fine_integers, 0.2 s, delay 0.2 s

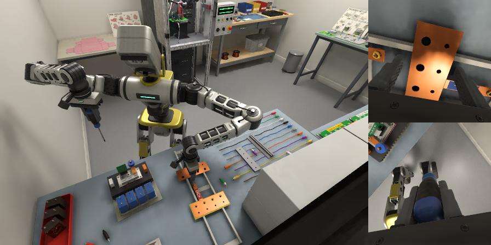R 299 -180 298, 0 0 -100, 3 -100 0, 29. L 328 239 22, 0 0 -100, -86 -51 0, 78. Base. Camera 795 281 807, -72 -10 -69, -15 99 0
29922,-18021,29805,31407,542,-6,2900,32843,23891,2159,-27255,15578,-20,7770,0,0,0

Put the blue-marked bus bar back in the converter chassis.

29921,-18016,29810,31405,545,-2,39,32848,23886,2028,-27255,15580,-38,3770,0,-1,0
